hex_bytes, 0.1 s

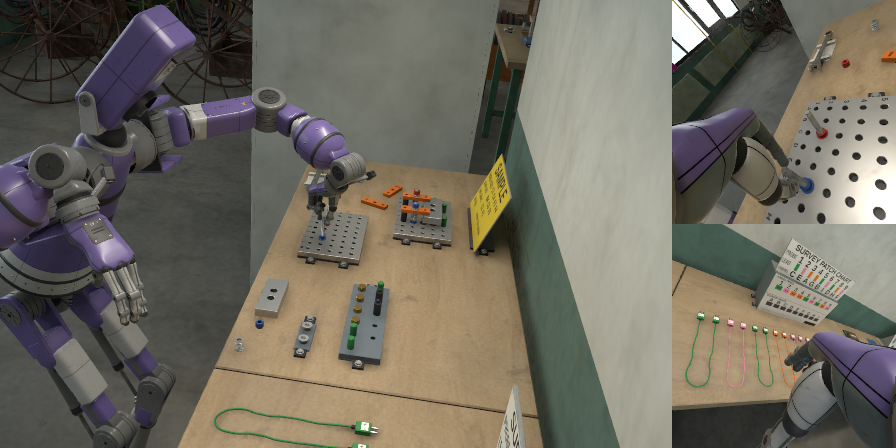R -307 636 871, 0 100 0, 76 0 -65, 96, tips 15 -12 123, 21 106 124, 4 106 125, -13 107 122. L 27 866 1603, 0 100 0, 60 0 -80, 9, tips 15 -30 124, 15 -64 125, 7 -44 74, -10 -40 66. Base. Camera 954, 3 48 88, 100 -7 0

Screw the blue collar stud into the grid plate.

80080080080080080000080080080080080080080080080080080080080B80B7FE800800800E80800800800800800800800800800800800800800800800
